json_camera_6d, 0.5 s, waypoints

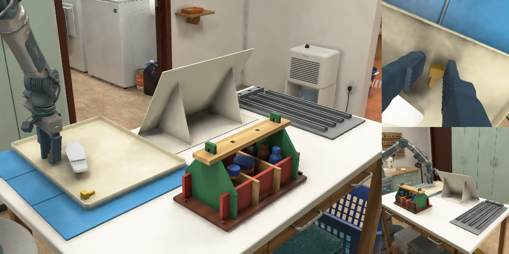R -438 84 1346, -10 87 49, -73 -39 56, 30. Base. Camera 1513, -1 -91 -41
{"arm": {"position": [-0.438, 0.084, 1.346], "rotation": [-0.675, 0.303, -0.673, -0.732, -0.393, 0.557], "gripper": 0.030}, "base": [0.000, 0.000, 0.000]}

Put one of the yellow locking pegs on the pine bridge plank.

{"arm": {"position": [-0.438, 0.086, 1.346], "rotation": [-0.675, 0.303, -0.673, -0.732, -0.392, 0.557], "gripper": 0.000}, "base": [0.000, 0.000, 0.000]}
